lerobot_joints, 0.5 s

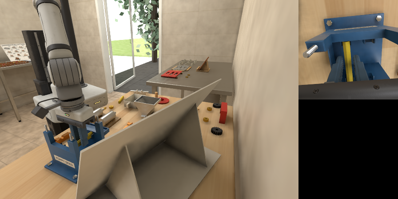R joints 20 28 110 0 42 56, 528 -171 928, 0 0 -100, -97 -24 0, 21. Torso joints 498. Base. Camera 966 -343 1245, -59 70 -39, 77 64 -2
{"j1.pos": 20.0, "j2.pos": 28.3, "j3.pos": 109.9, "j4.pos": -0.3, "j5.pos": 41.8, "j6.pos": 56.4, "grip.pos": 19, "t1.pos": 497.6, "forward.pos": 0.0, "left.pos": 0.0, "turn_left.pos": 0.0}

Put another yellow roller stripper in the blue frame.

{"j1.pos": 20.0, "j2.pos": 25.8, "j3.pos": 108.9, "j4.pos": -0.4, "j5.pos": 45.2, "j6.pos": 56.5, "grip.pos": 22, "t1.pos": 497.7, "forward.pos": -0.1, "left.pos": 0.0, "turn_left.pos": 0.0}
